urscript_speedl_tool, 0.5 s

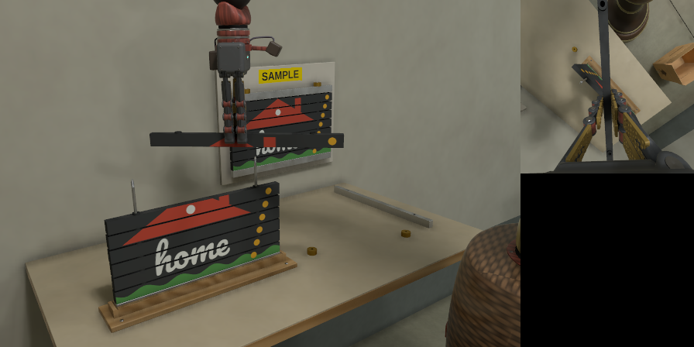R -52 189 929, 0 100 0, -12 0 -99, 14. Base. Camera 538, -1 29 96, 100 2 0

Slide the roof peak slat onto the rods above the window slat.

speedl(in_tool([-0.040, 0.015, 0.002, 0.00, 0.01, -0.73]), a=5)
rq_move(255)
set_base([0.000, 0.000, 0.000])
